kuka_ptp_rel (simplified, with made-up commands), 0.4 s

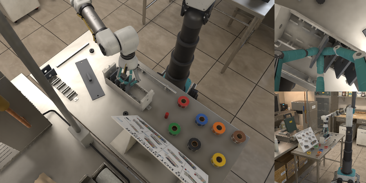R joints 60 49 -79 111 -113 83 -18, 417 -139 113, 3 4 -100, -19 -98 -4, 3, tips 0 -10 199, 6 4 198, -6 3 198. Torso joints 536. Base. Camera 871 145 998, -43 -23 -88, -49 87 1

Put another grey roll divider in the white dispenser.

PTP_REL {A1 -0.71, A2 -0.46, A3 -0.37, A4 -1.40, A5 -0.29, A6 -0.72, A7 -0.75}
GRIP(0.0)
